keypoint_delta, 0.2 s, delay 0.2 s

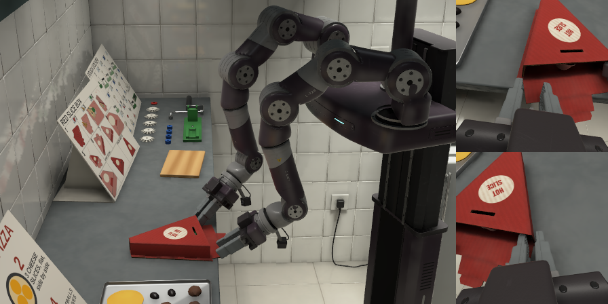R -82 898 1547, -64 62 -45, -58 -1 81, 14. L -13 899 1398, -81 58 2, 2 -1 100, 29. Base. Camera 1824, 0 41 91, 100 0 0

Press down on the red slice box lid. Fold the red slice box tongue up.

R497460526564512459501503483 L505474589507523479539522436 B500500500
